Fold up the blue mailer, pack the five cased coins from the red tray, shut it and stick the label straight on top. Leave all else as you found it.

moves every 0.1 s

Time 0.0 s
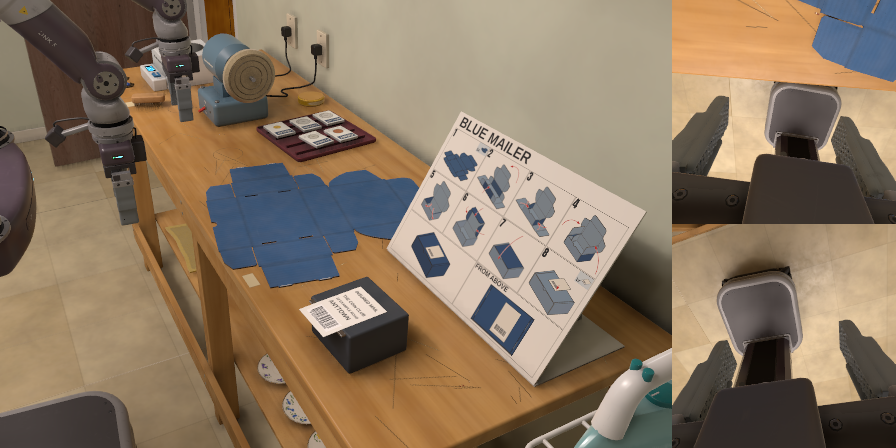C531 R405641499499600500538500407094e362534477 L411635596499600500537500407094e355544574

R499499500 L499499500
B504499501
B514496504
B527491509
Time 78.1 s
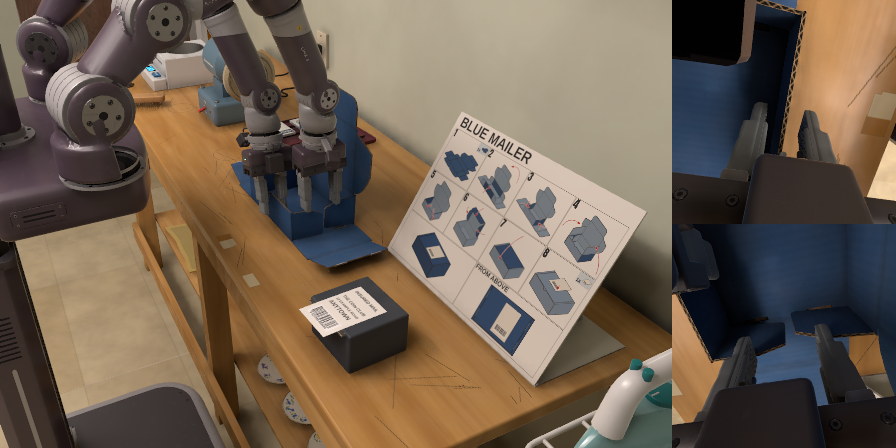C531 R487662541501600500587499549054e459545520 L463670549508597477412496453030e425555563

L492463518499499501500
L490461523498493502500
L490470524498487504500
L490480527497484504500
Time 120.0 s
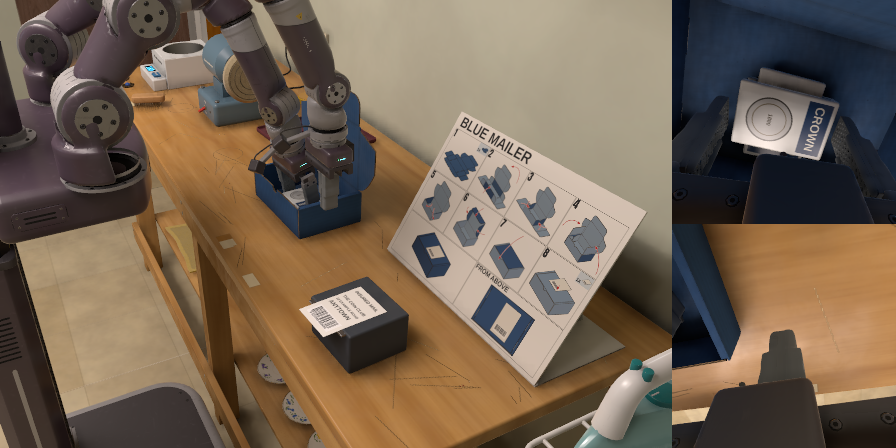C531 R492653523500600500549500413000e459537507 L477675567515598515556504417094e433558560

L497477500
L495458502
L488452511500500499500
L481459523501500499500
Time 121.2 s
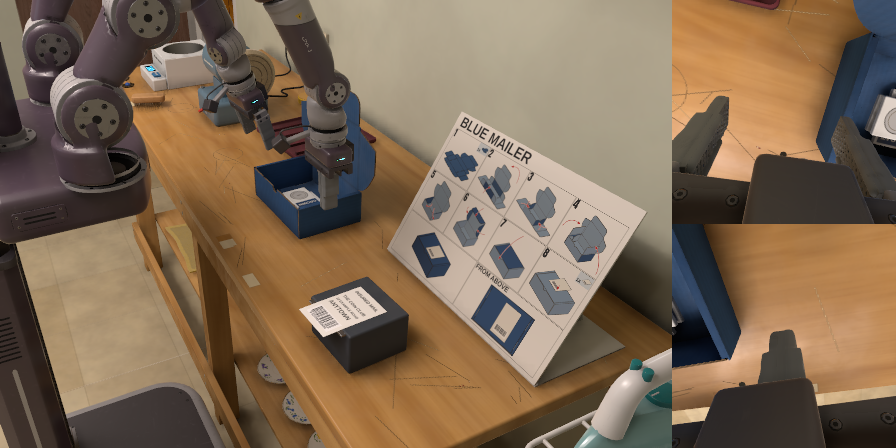C531 R492653523500600500549500413000e459537507 L451654604524595518556501417094e408537583

L493504549502499498500
L511506548502500498500
L528508543502500498500
L535507537503499498500
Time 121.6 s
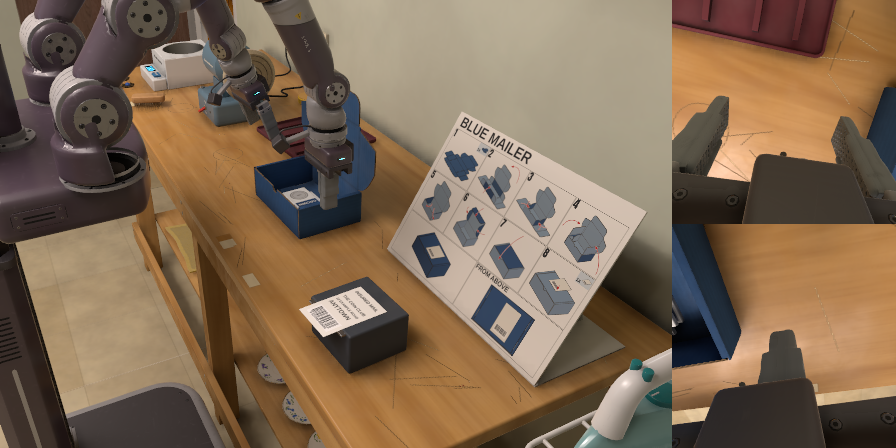C531 R492653523501600500549500413000e459537507 L455657624527594519556501417094e412540596

L531506528503499498500
L524503520502500497500
L519501516
L518501516501500498500
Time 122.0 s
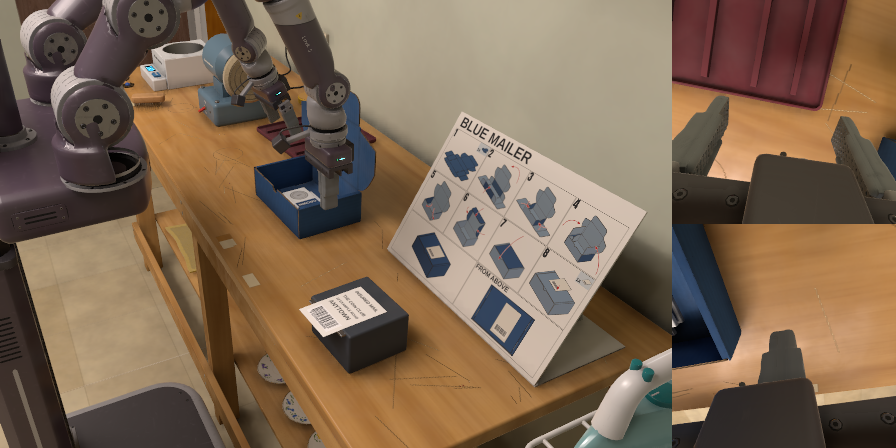C531 R492653523501600500549500413000e459536507 L465660633530593522556501417094e419545601

Re501502500 L522503519e508516508
L532505527501500498500
L541507532500500497500
L544505534501500496500
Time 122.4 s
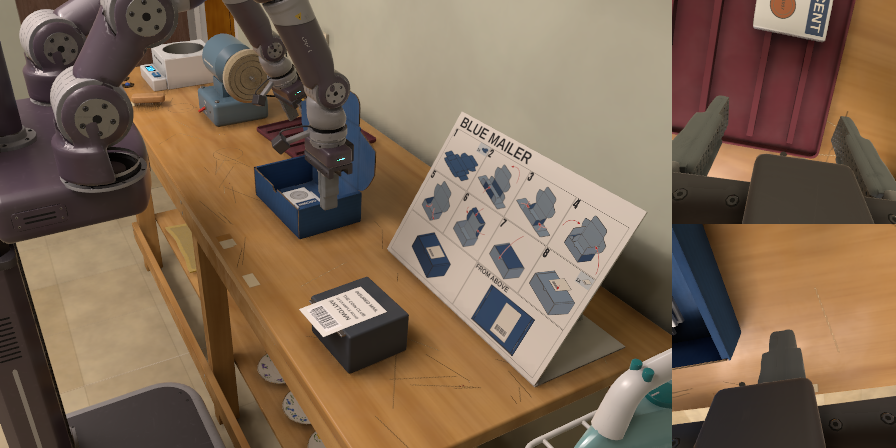C531 R492653523501600500549500413000e459537507 L478662643532592522556501417094e423555605

L541509534502500497500
L541508534502500497500
L534507528
L518503515501500498500
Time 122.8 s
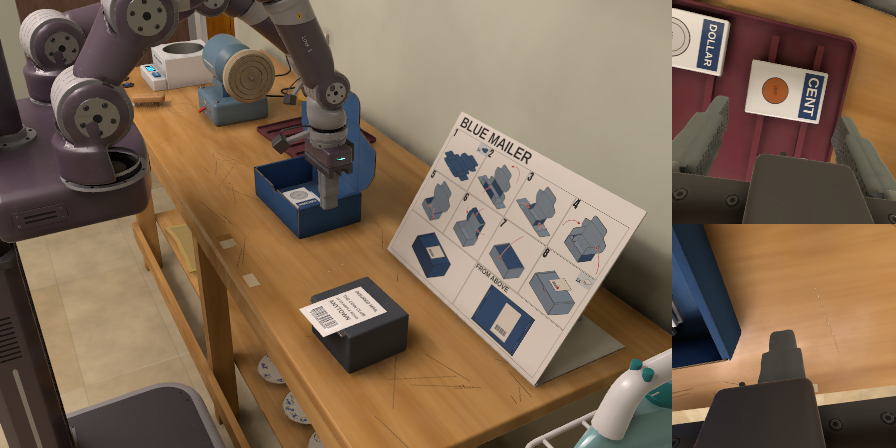C531 R492653523501600500549500413000e459537507 L495666657534591523556500417094e427576610

hold
hold
hold
hold
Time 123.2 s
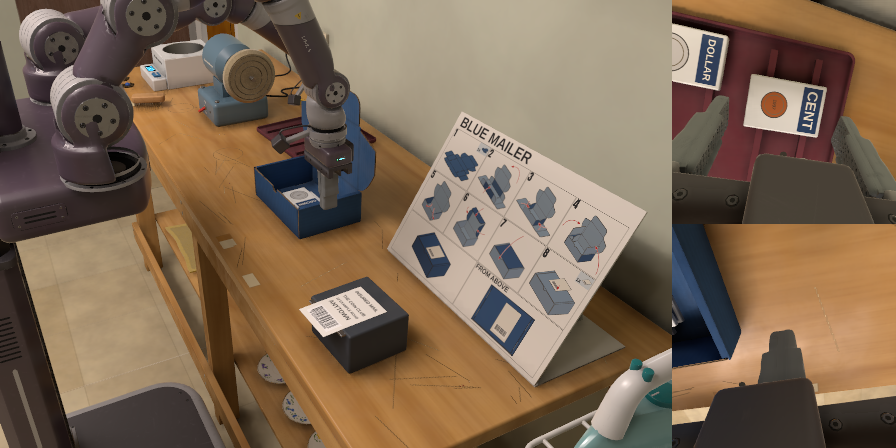C531 R492653523501600500549500413000e459537507 L496666658535591524556500417094e427578610

hold
hold
L499499499
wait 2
L503509501
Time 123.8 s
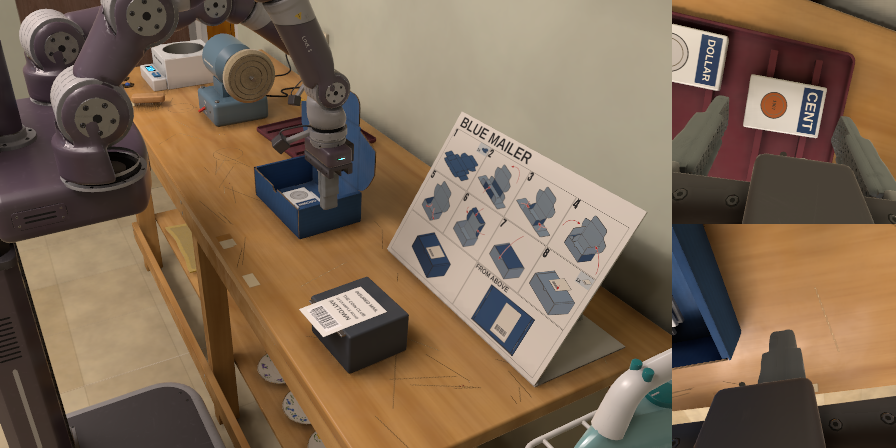C531 R492653523500600500549500413000e459537507 L496667658535590524556500417094e427578610

L507518503
L505517502
L502511500
L499509499
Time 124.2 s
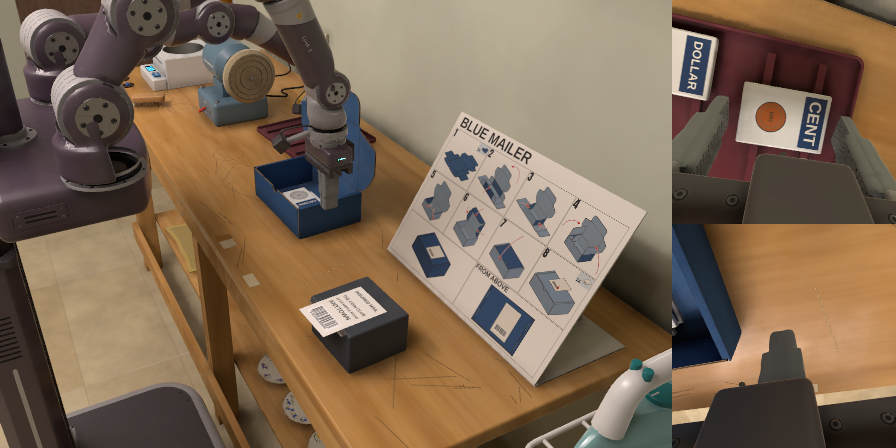C531 R492653523500600500549500413000e459537507 L499673659535591524557500417094e428589610

L498508499
L499504499
hold
hold
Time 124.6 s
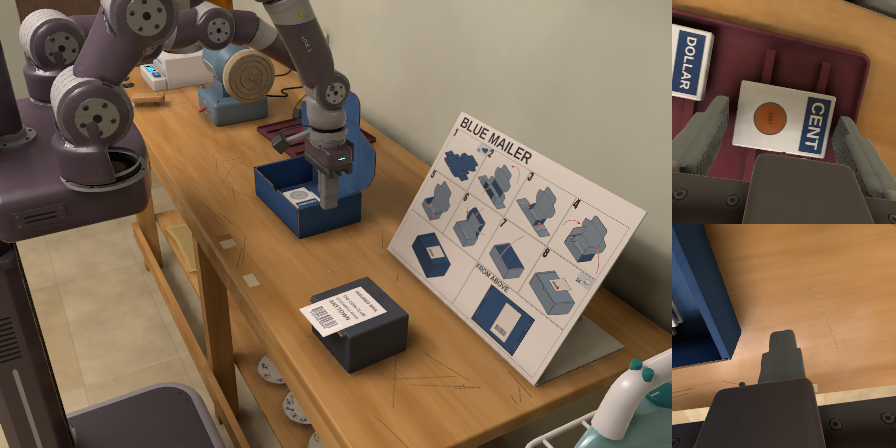C531 R492653523500600500549500413000e459537507 L499676659535591524557500417094e428591610

L499499499500500500481
hold
hold
hold
L498498499500500500492
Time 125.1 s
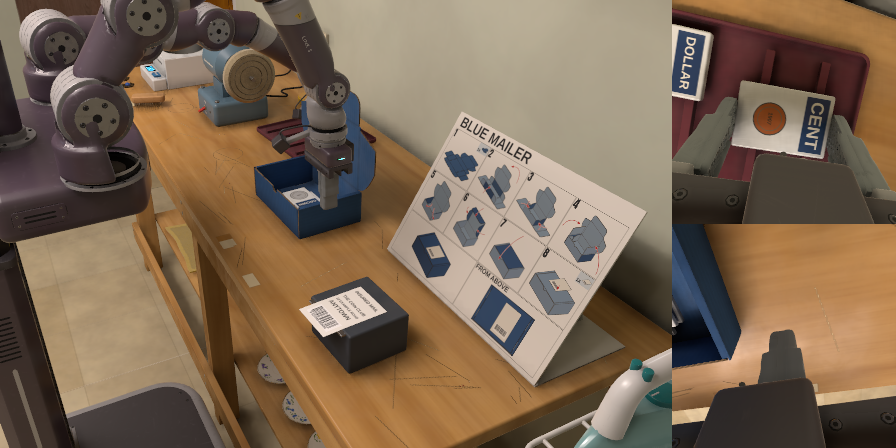C531 R492653523500600500549500413000e459537507 L499676659535591524557500418081e428592610

hold
hold
L499499499
hold
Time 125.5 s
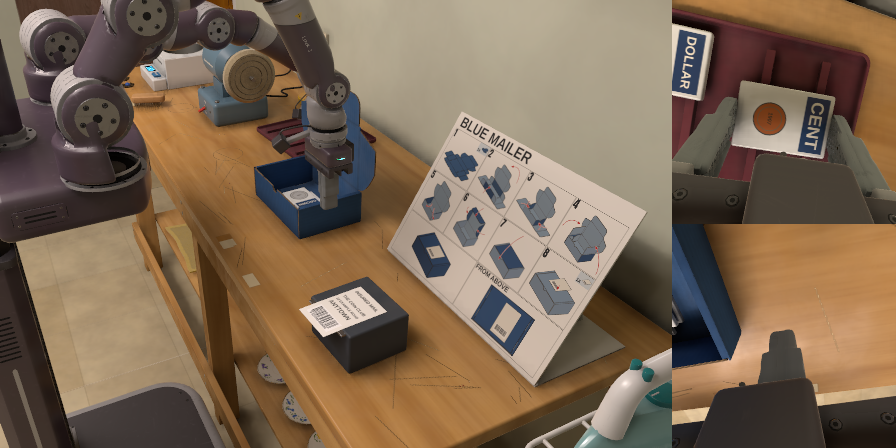C531 R492653523500600500549500413000e459537507 L499676659535591524557500418081e428591610

hold
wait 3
L498498499
hold
hold
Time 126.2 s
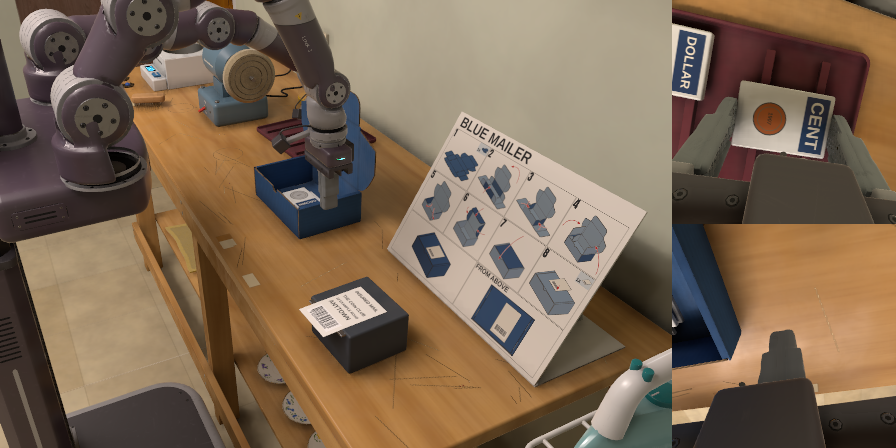C531 R492653523500600500549500413000e459537507 L499676659535591524557500417081e428591610

L499498499
hold
L495489496
L486471491
L476462483500501500500
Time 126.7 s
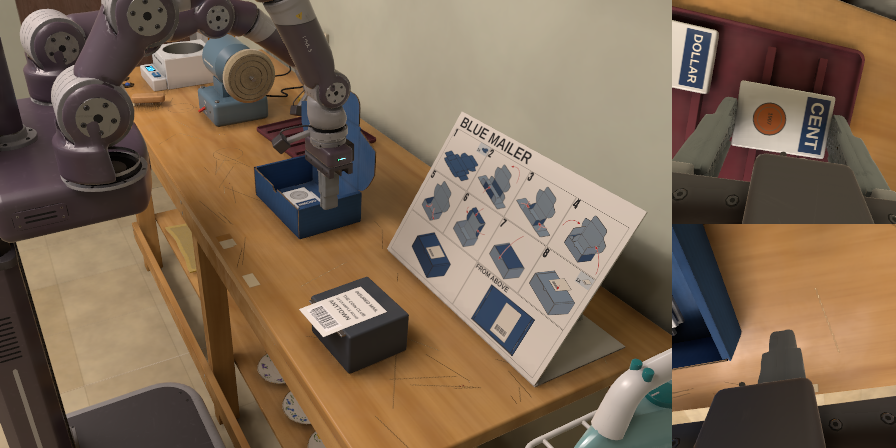C531 R492653523500600500549500413000e459537507 L498673658535590524557500417081e427581610

L466469475
L460480470500501501500
L459487468
L463492471499501501500
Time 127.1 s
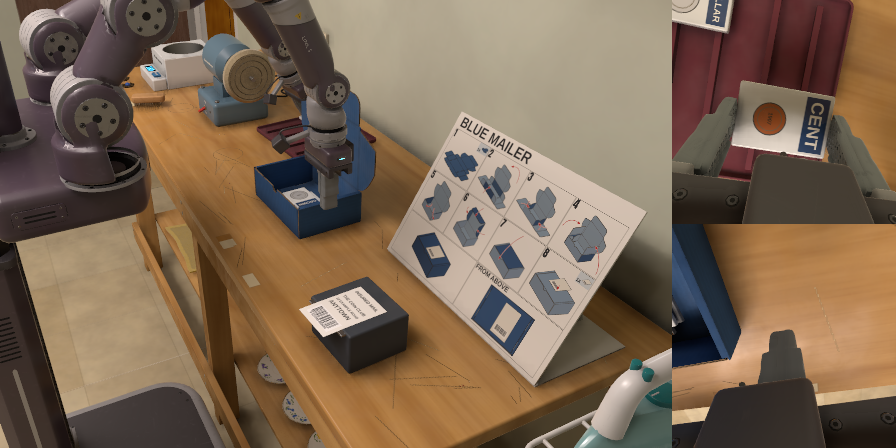C531 R492653523500600500549500413000e459537507 L481661646536590525555501417081e423556606

L472494478499501501500
L479495484
L482496486
L481496485500501500500
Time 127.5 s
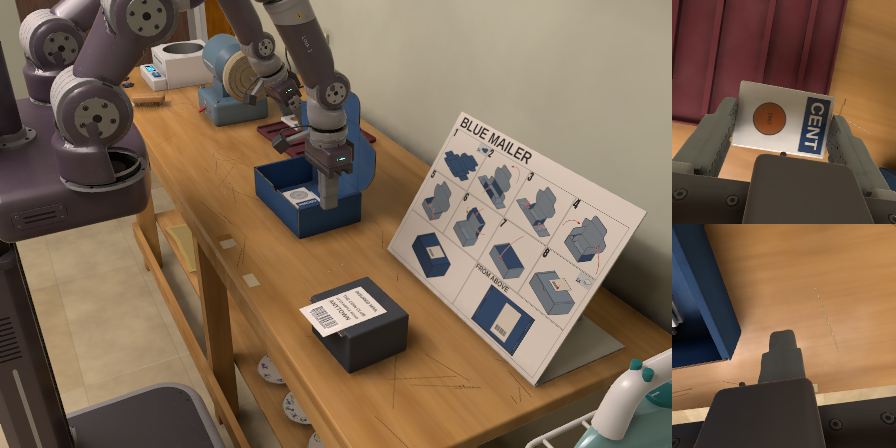C531 R492653523500600500549500413000e459537507 L472659639536590524555500416081e419548603

L476494481
L470493477499501500500
L466492474499502500500
L462491470
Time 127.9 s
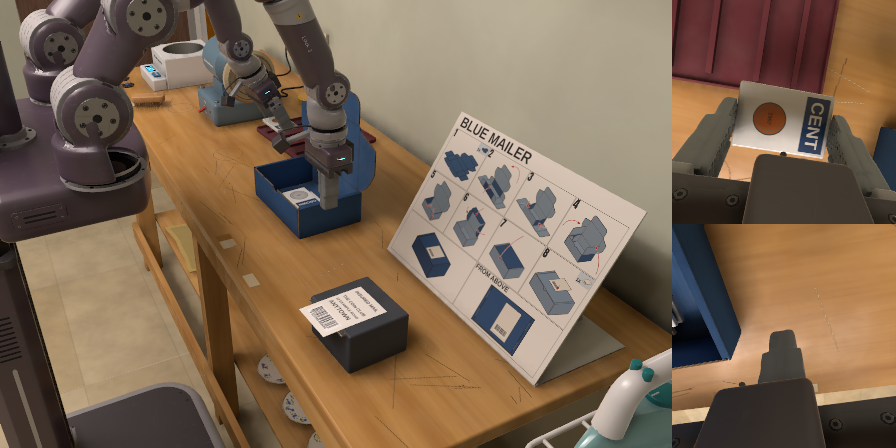C531 R492653523500600500549500413000e459537507 L459656629537590523553500415081e415540600

L463492465500501501500
L469492460500501501500
L483494456
L503497454499501500500
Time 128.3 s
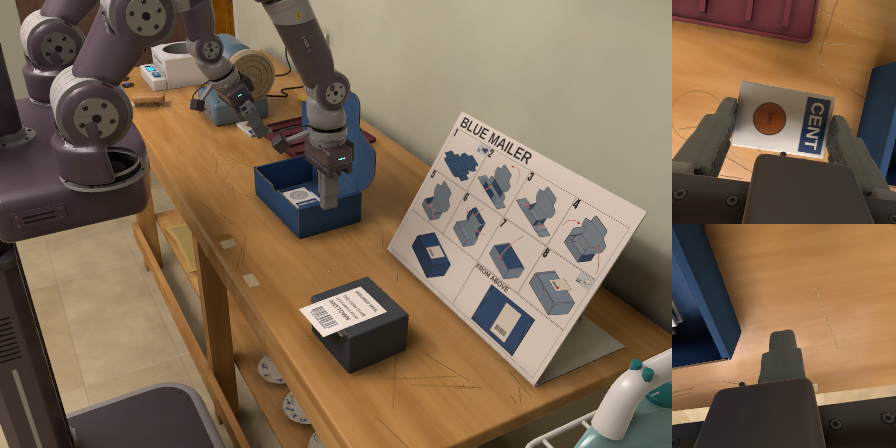C531 R492653523500600500549500413000e459537507 L447653613537590523552501415081e413533592

L519499454499502500500
L527499453
L528499454
L528499454
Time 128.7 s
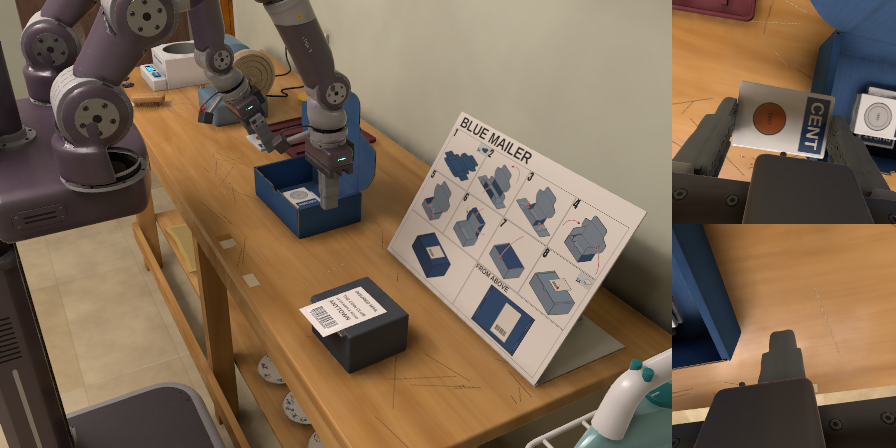C531 R492653523500600500549500413000e459537507 L455653596536590522551501414081e419533577

L528499454499501500500
L530498454
L529503456
L528511458
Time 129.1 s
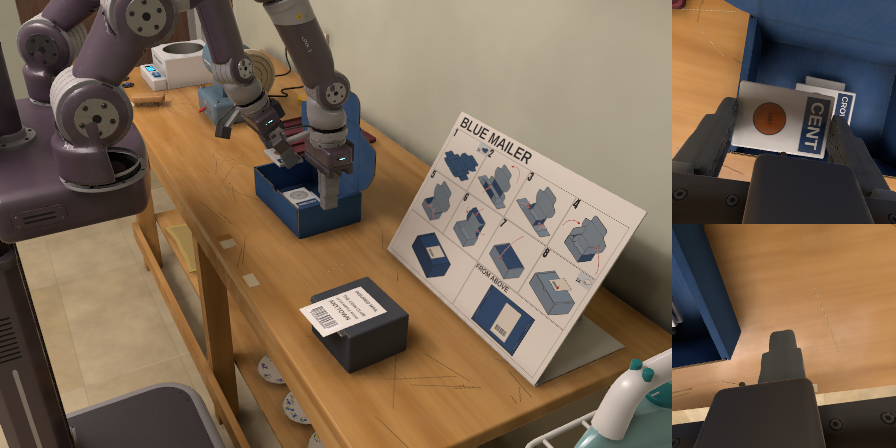C531 R492653523500600500549500413000e459537507 L469654575536591522551501414081e423536562

L524522468
L517536483
L510539495
L504528499
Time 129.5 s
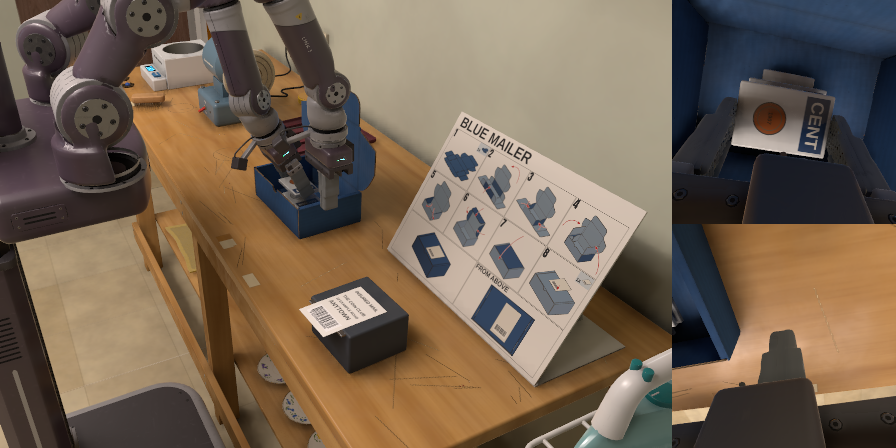C531 R492653523500600500549500413000e459537507 L476667566536591522550501414081e431550556

L500515500
L499505500
hold
hold
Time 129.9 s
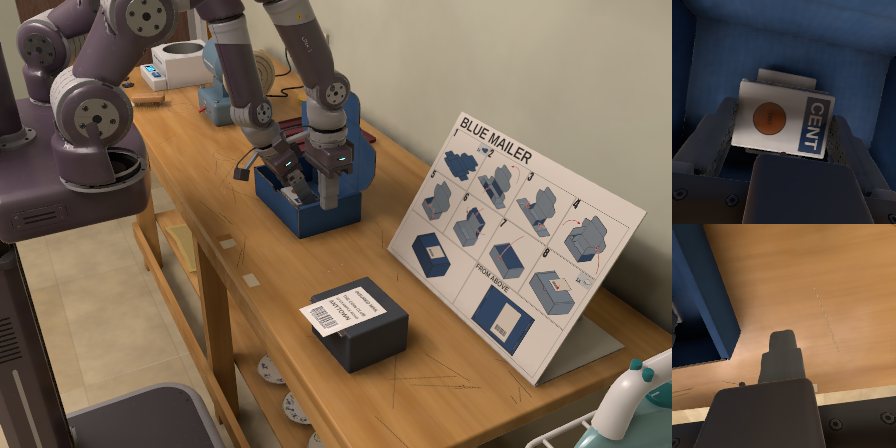C531 R492653523500600500549500413000e459537507 L477671566537591522550500414081e433553556

hold
hold
hold
L499501501
hold
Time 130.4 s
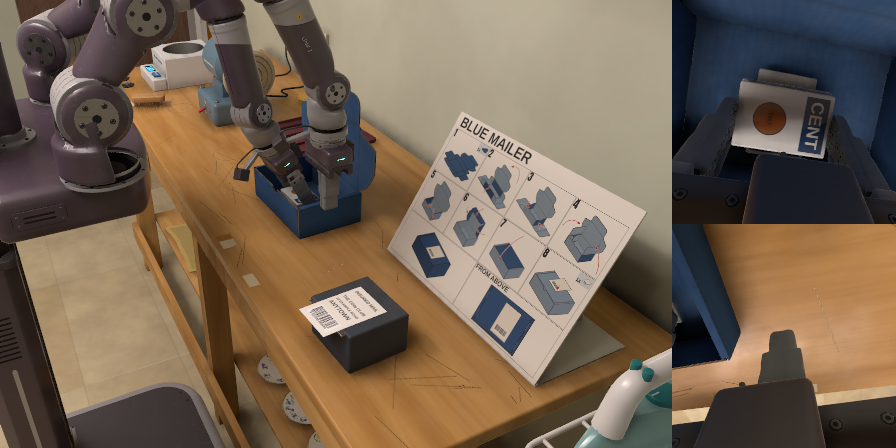C531 R492653523500600500549500413000e459537507 L477671566537591522550500414081e433553556

L500500501
hold
hold
L499500501
hold
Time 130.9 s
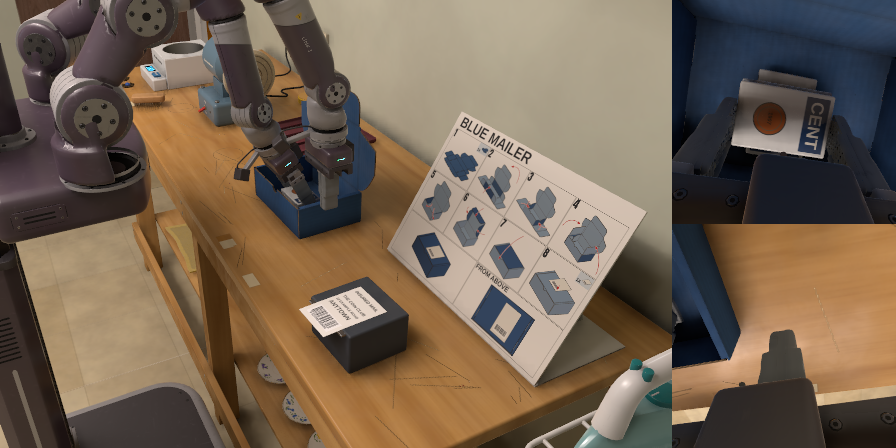C531 R492653523500600500549500413000e459537507 L477671566536591522550500414081e433553556

hold
L499500501500500500514
hold
L499500500
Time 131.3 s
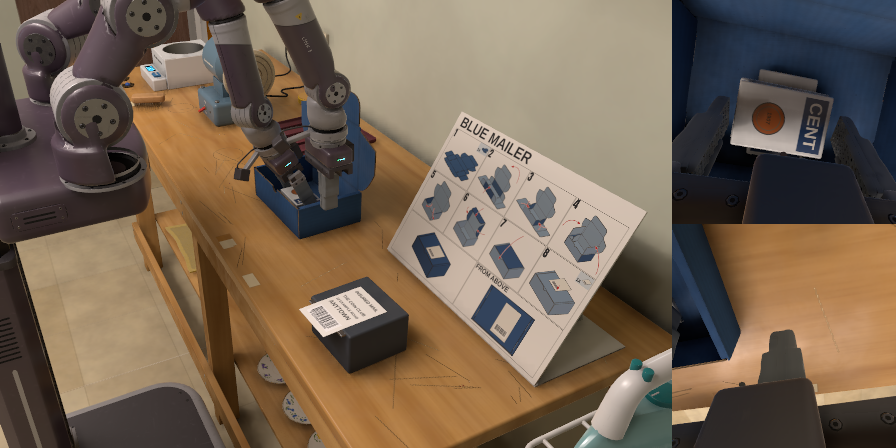C531 R492653523500600500549500413000e459537507 L477672567536591522550501414094e433553556

hold
L499497500
L497480501
L495462502
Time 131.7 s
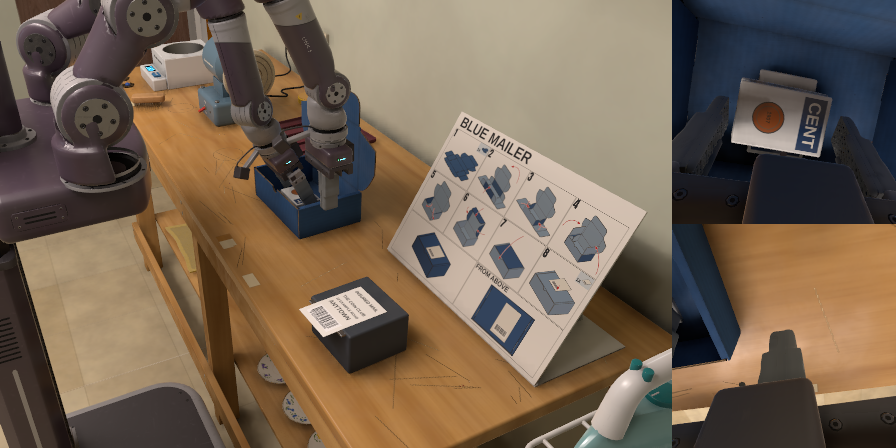C531 R492653523500600500549500413000e459537507 L476669567536591522550500414094e432551556

L492463507495501500500
L489476513490501500500
L489485515489500500500
L492488511489500501500
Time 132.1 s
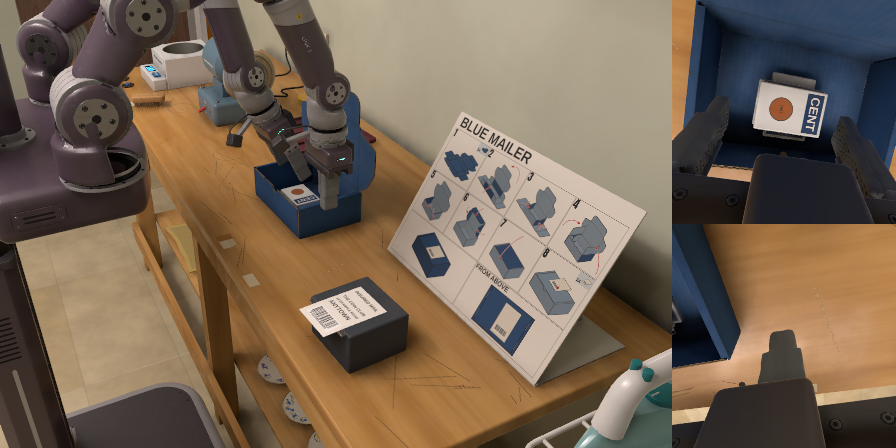C531 R492653523500600500549500413000e459537507 L473657571537592511549491414094e425539564

L491489511491500501500
L482493522497500501500
Re501501500 L473497536502500499500e478498521
L470499543504500499500e482497524
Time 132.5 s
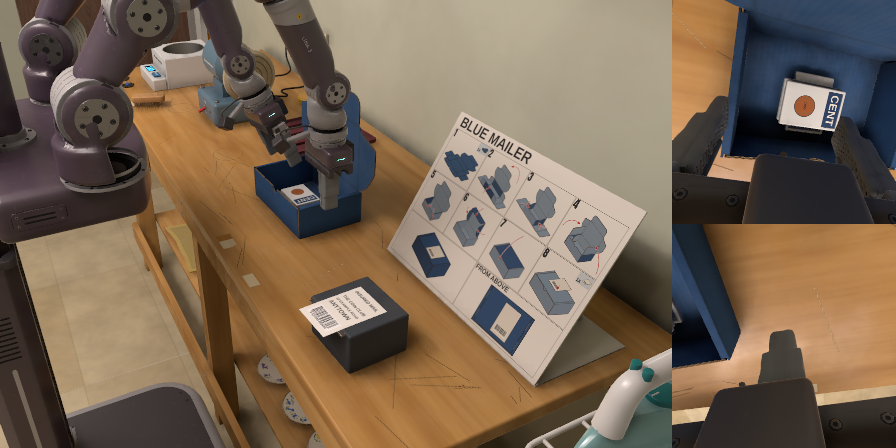C531 R492653523500600500549500413000e459537507 L467654580537593506549486414094e417537572

L470499544505499500500e486496523
L471499545506499501500
L470500544507500501500
L471500545507500502500
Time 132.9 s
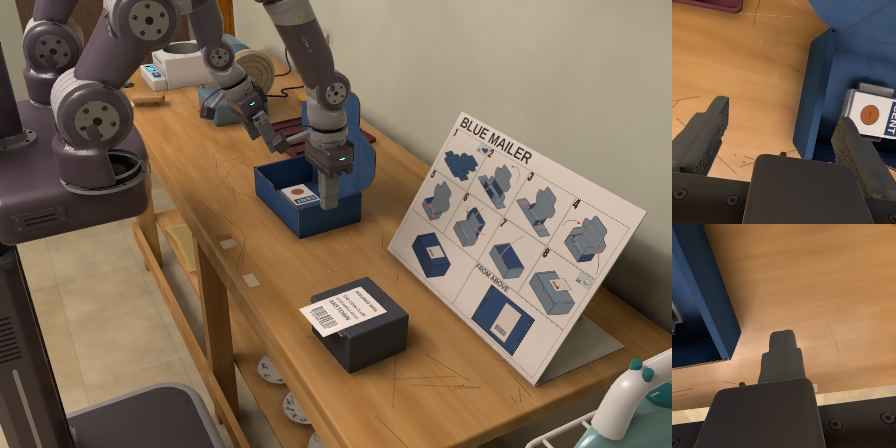C531 R492653523500600500549500413000e459537507 L455654598537592513550492414094e411536582

L474500546507500503500
L486500548506500504500
L501502549505499503500
L516503546504499501500
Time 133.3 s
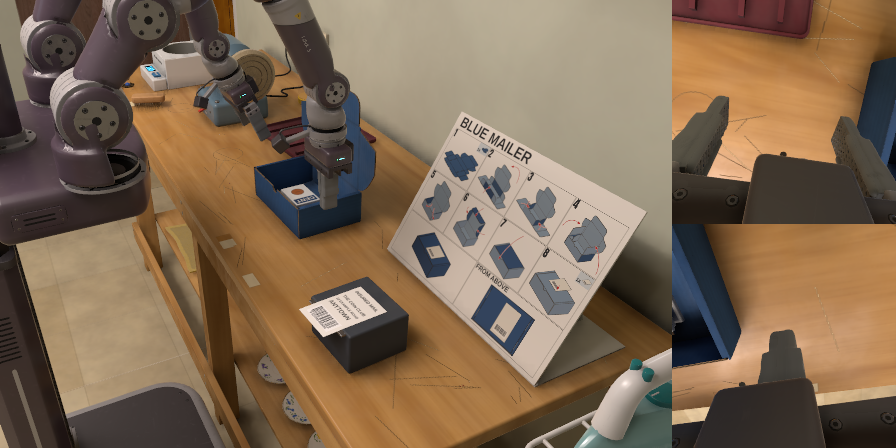C531 R492653523501600500549500413000e459537507 L449655617533592519550501413094e408537592

L527504542503498499500
L532503539503498497500
L534503538504498496500
L535503538504498495500
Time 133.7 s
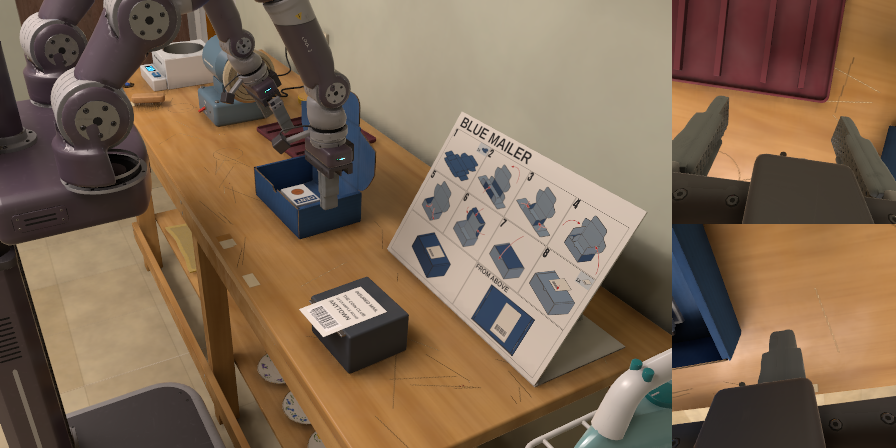C531 R492653523501600500549500413000e459537507 L462657634534591524552503415094e413545600

Re500501500 L535503538504497495500e519520520
L532503535503497495500
L530504531503498495500
L529504531504498495500
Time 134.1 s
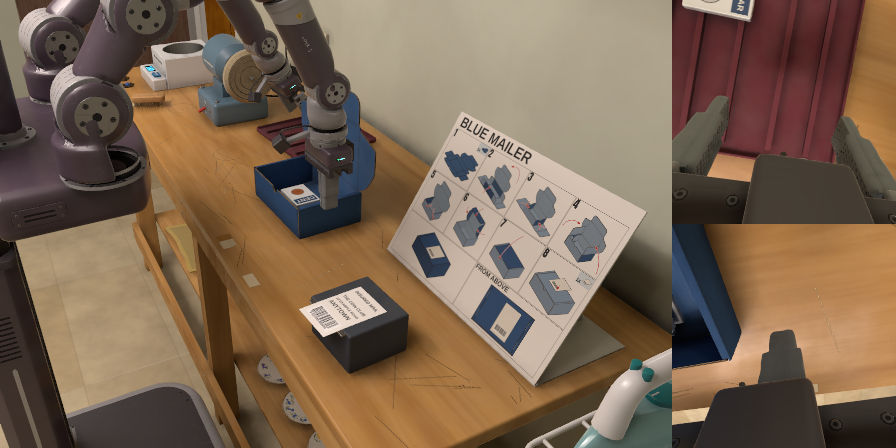C531 R492653523500600500549500413000e459537507 L475659648538588528555502417094e419554607

L530503535504498495500
L527505539504498495500
L522508544505498496500
L515510547505497496500
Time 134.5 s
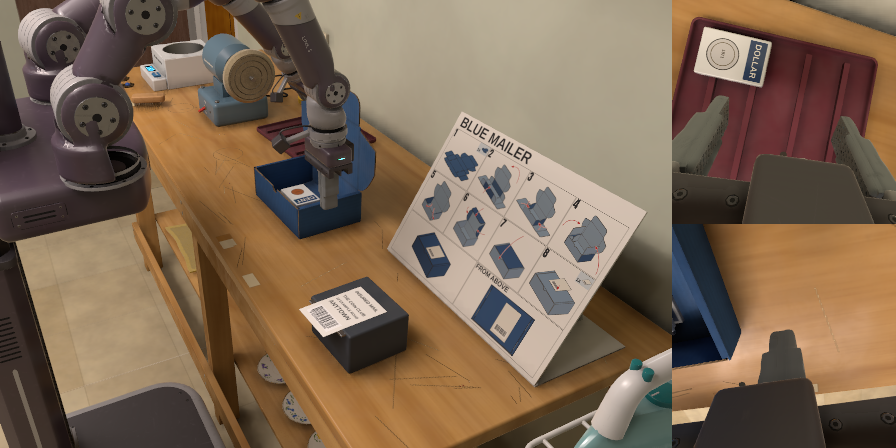C531 R492653523501600500549500413000e459537507 L487661663542584533558503418094e422568613

L506512547504497495500
L501510540503498495500
L499505522
L500500506502500498500
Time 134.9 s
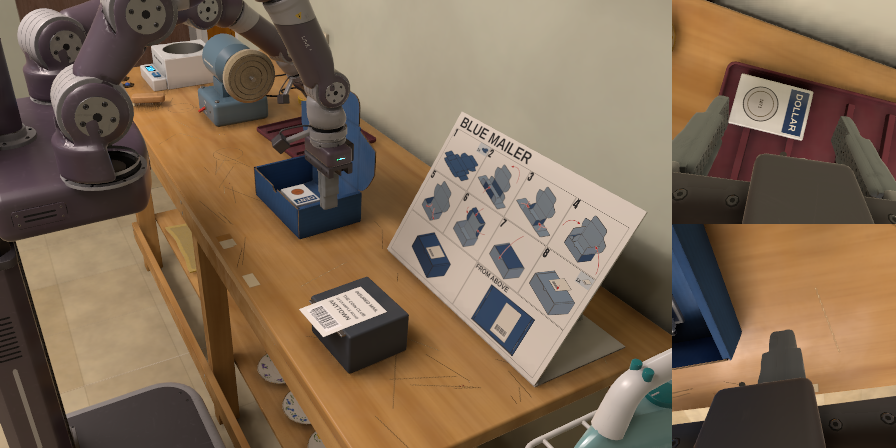C531 R492653523501600500549500413000e459536507 L489666682545581538561504421094e420583619

hold
hold
hold
hold
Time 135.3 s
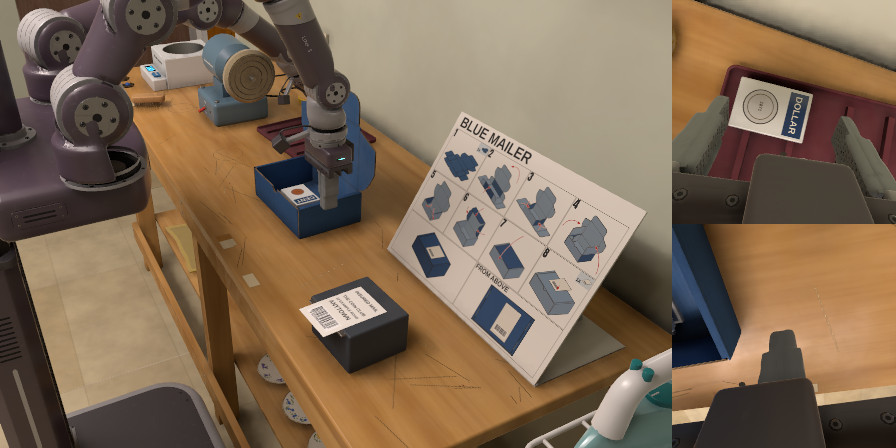C531 R492653523500600500549500413000e459537507 L490666682546580539561504421094e420583619

L499499498
hold
hold
hold
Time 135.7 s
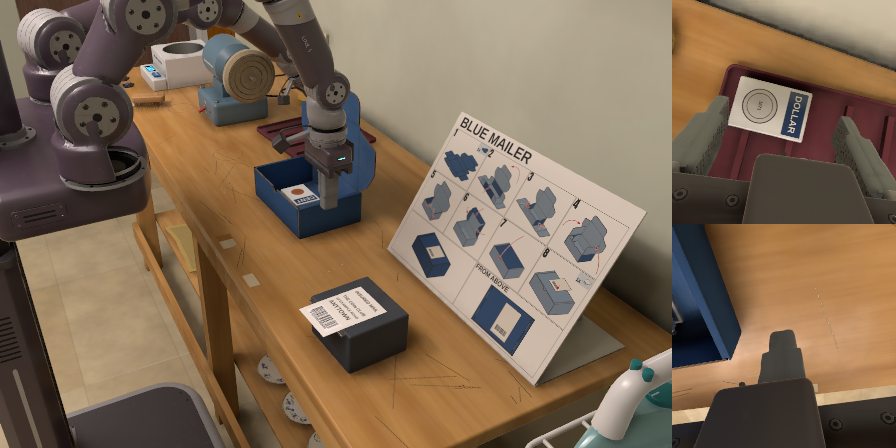C531 R492653523500600500549500413000e459537507 L490666682546580539561504421094e420583619

Re498504499 L499505508500502500500
L499511516499504499500
L498514512499503499500
L499511505
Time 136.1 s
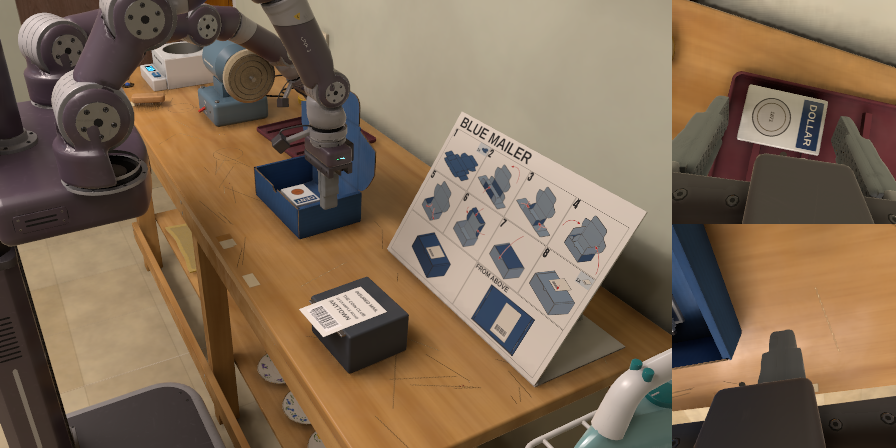C531 R492653523501600500549500413000e458537506 L490671687548580536558503418094e418593621

L499512499
L499511498
L499507498
hold
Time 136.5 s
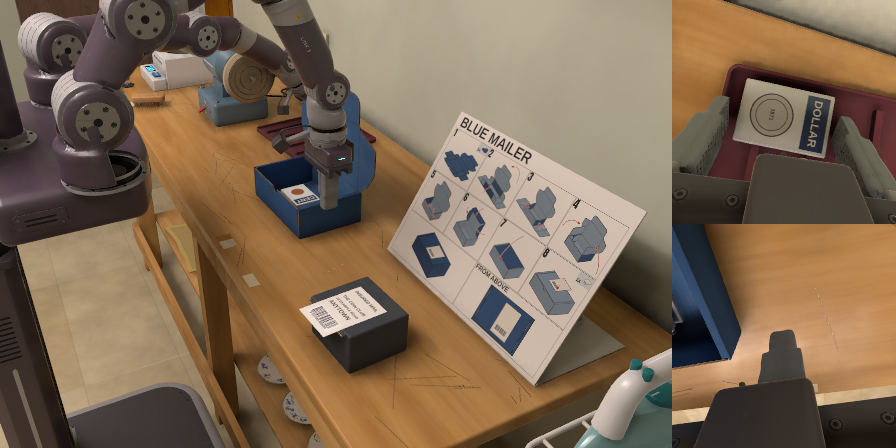C531 R492653523500600500549500413000e458537506 L490675686548580537558503419094e418599621

hold
hold
L499499499500500500481
hold
hold
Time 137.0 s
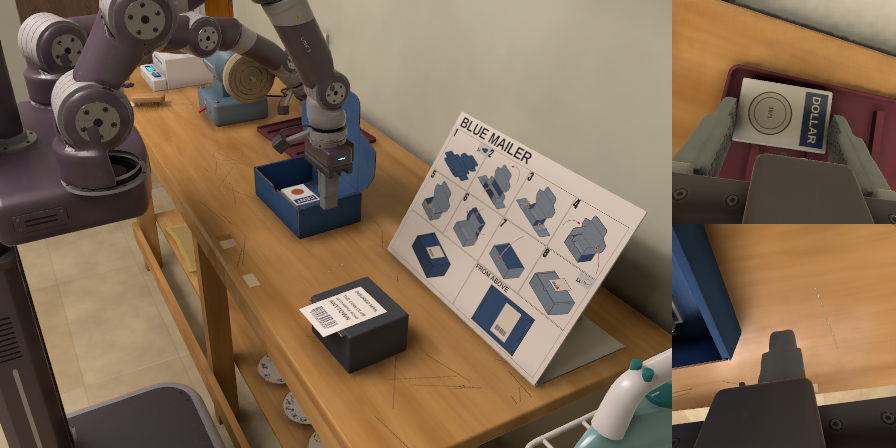C531 R492653523500600500549500413000e458537506 L490675687548580537558503419081e418599621

hold
L499499499500500500492
hold
hold
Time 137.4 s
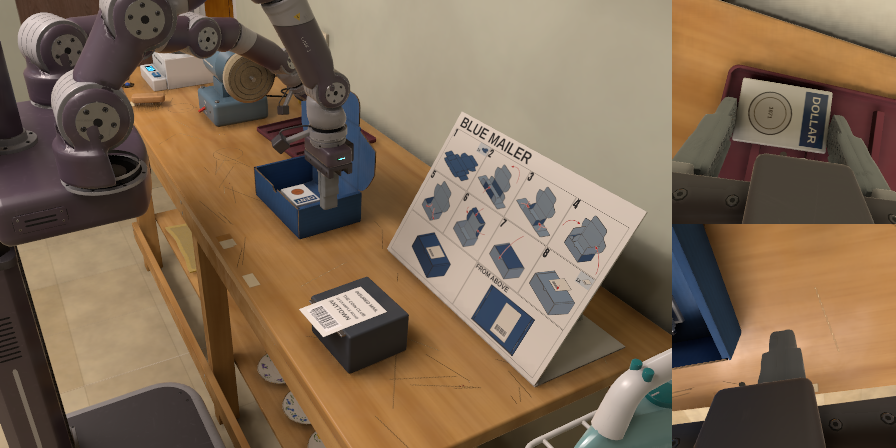C531 R492653523500600500549500413000e458537506 L490675687548580537558503419081e418599621

L504483487
L508469473
L511467461
L509475454
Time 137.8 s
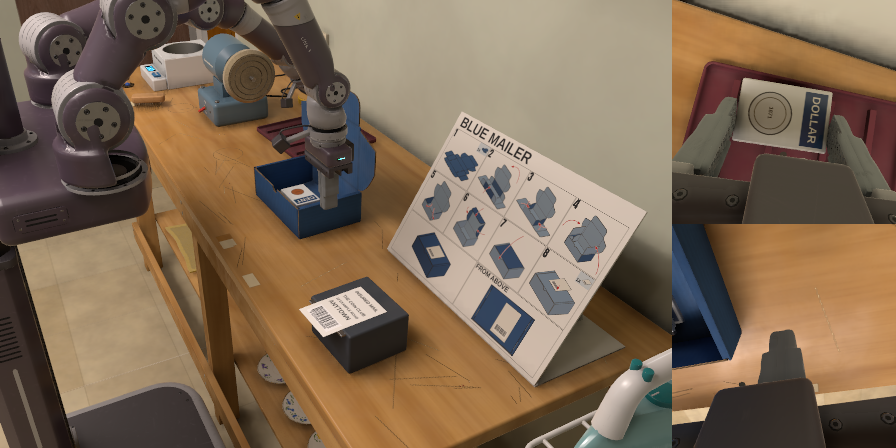C531 R492653523500600500549500413000e458537506 L493667677548579537558503419081e421583617

L500482453500501500500
L488486454499502500500
L475489458
L466491461
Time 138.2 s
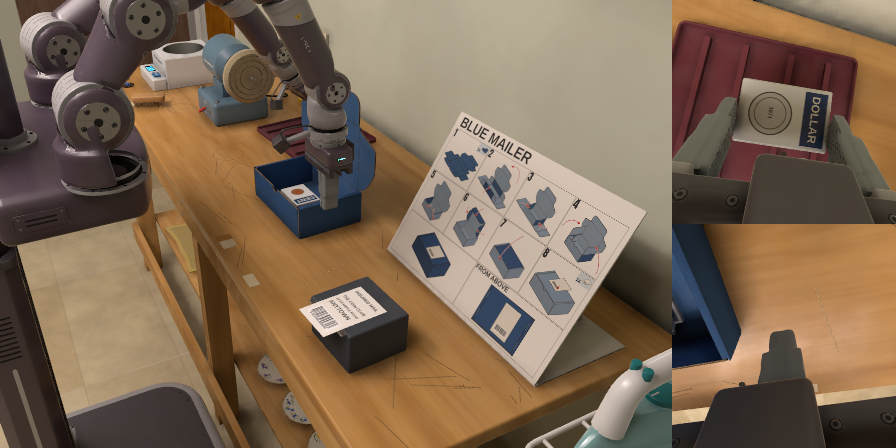C531 R492653523500600500549500413000e458537506 L487660657549579536557502418081e421564609

L463493464500502501500
L462493465
Re500501500 L462494465e491473489
L462494464500501500500
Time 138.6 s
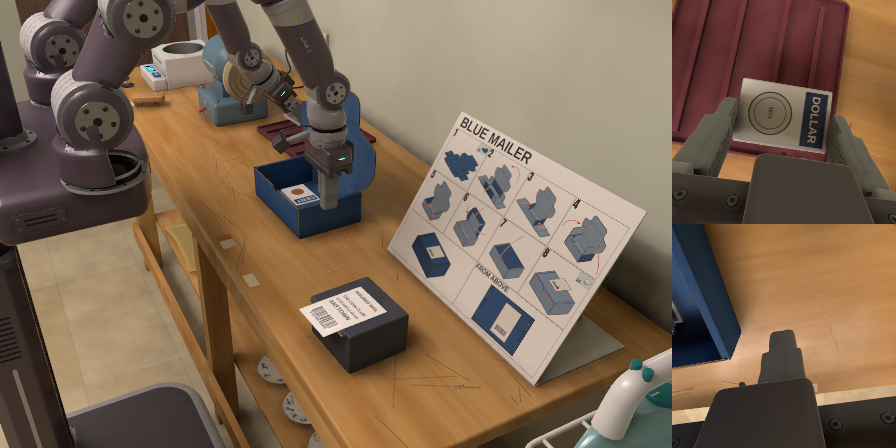C531 R492653523500600500549500413000e458537506 L473658643549579536555503417081e416551603

L462494465500502500500
L462494465
L462493464
L463494464500502501500
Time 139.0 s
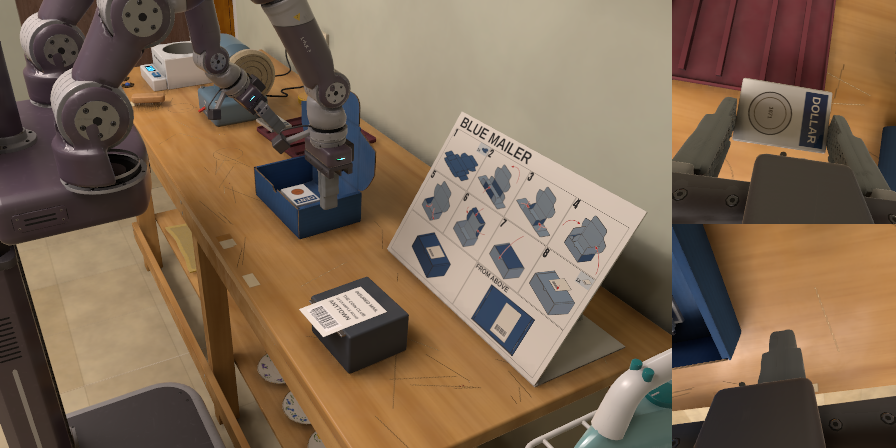C531 R492653523500600500549500413000e458537506 L455655627550579535554503416081e412543598

L467494461
L476495458499502500500
L494496455
L511498453
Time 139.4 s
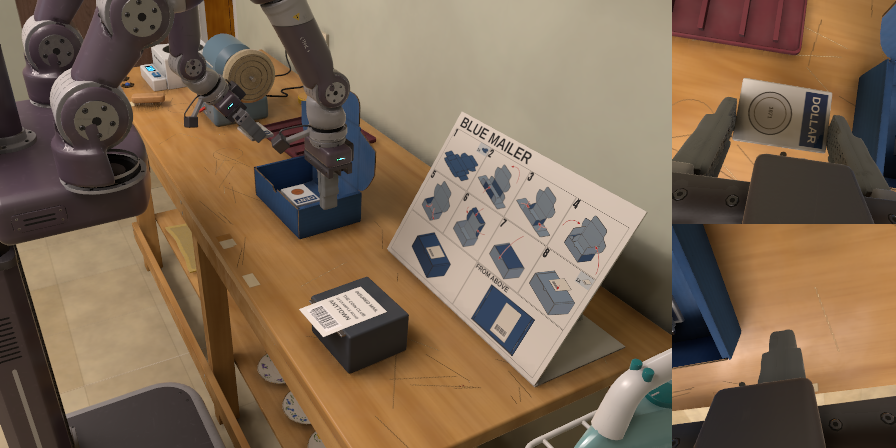C531 R492653523500600500549500413000e458537506 L448653609550580533552503415081e411538588

L522499453500502500500
L527499454
L527499456
L527499456
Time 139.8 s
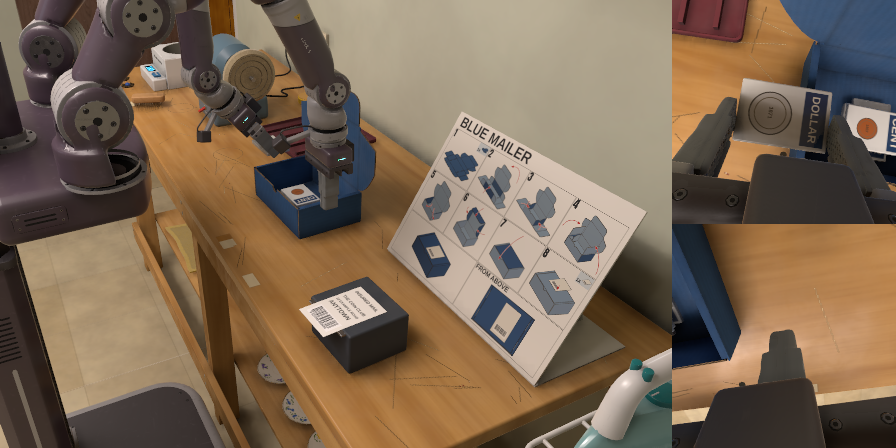C531 R492653523500600500549500413000e458537506 L459653590550580533551504414081e417539571

L527499456497501500500
L526499457495501500500
L521501466491501501500
L517503475487501501500
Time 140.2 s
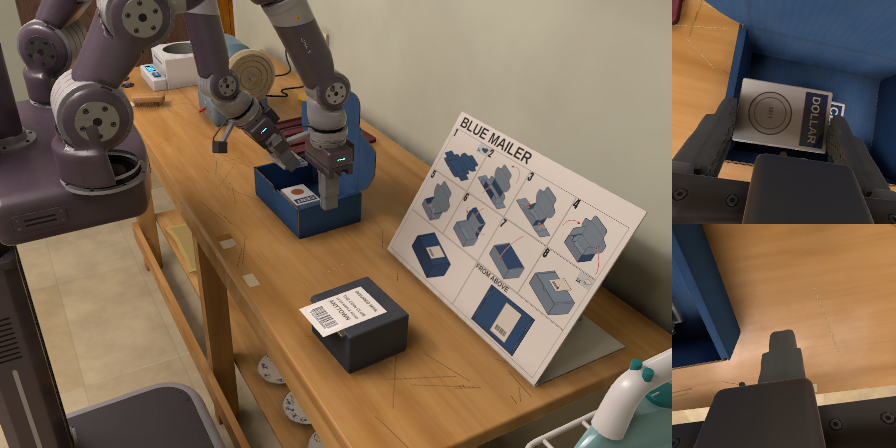C531 R492653523500600500549500413000e458537506 L469654575550582528551499414081e420540560

L514504480485501502500
L512507482486501502500
L512522487495501501500
L511535493505500499500
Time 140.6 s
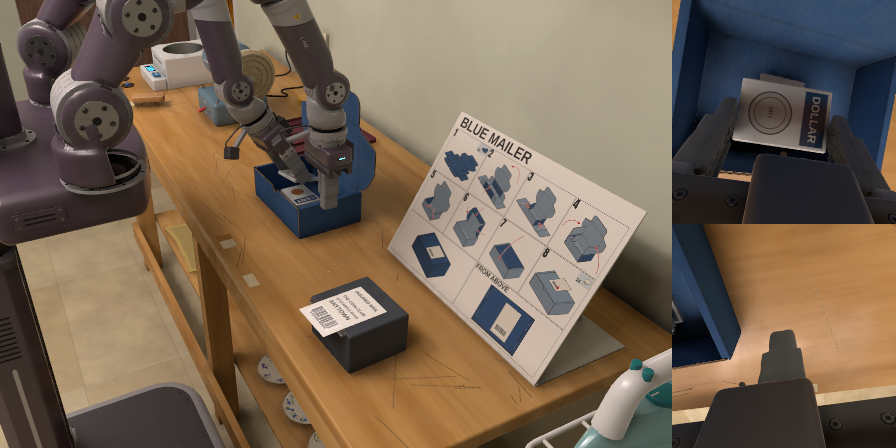C531 R492653523501600500549500413000e458537506 L475662567547587515550487414081e423544560

L507529497510500498500
L501514499511500497500
L498506501511500497500
L497505501511500498500
